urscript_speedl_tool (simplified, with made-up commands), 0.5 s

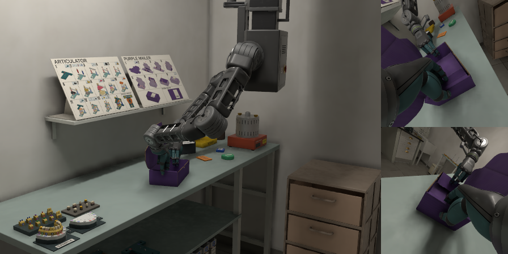R -72 625 2115, -5 98 -21, -24 -22 -95, 3, tips 18 42 121, 25 59 125, 9 60 125, -10 43 55. L -123 600 1911, 0 100 -1, -23 -1 -97, 27, tips 15 -28 124, 23 -69 125, 6 -70 125, -10 -40 64. Base. Camera 671, 0 20 98, 100 0 0

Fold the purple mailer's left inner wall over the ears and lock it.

right: speedl(in_tool([0.000, 0.000, 0.000, 0.00, 0.00, 0.00]), a=5)
right: rq_move(255)
right: set_thumb([0.000, 0.000, 0.000])
right: set_index([0.000, 0.000, 0.000])
right: set_middle([0.000, 0.000, 0.000])
right: set_ring([0.000, 0.000, 0.000])
left: speedl(in_tool([0.000, 0.000, -0.003, 0.01, -0.01, 0.00]), a=5)
left: rq_move(199)
left: set_thumb([-0.002, 0.013, 0.003])
left: set_index([0.000, -0.003, 0.000])
left: set_middle([0.000, -0.003, 0.002])
left: set_ring([0.001, 0.000, -0.005])
set_base([0.000, 0.000, 0.000])
